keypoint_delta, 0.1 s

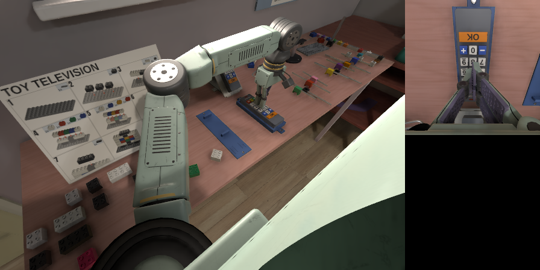R 228 439 522, 0 100 0, -82 0 -58, 0. Base. Camera 496, 0 78 63, 100 0 0

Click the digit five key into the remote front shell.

R500507500 B500500500
